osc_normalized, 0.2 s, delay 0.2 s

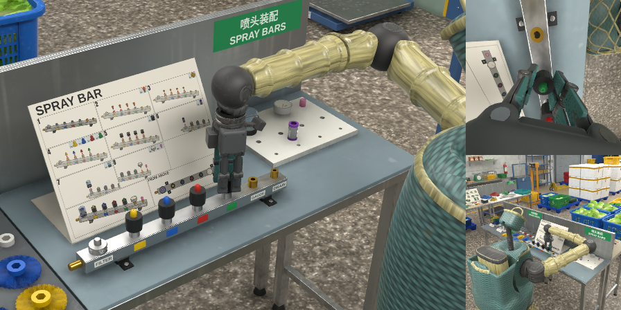R 606 49 88, 1 0 -100, -84 55 0, 31. Base. Camera -344 1092 1050, 56 -63 -54, -72 -69 4

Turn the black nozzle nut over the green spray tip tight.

[0.000, -0.001, 0.003, -0.001, 0.001, -0.335, 0.59, 0.000, 0.000, 0.000]
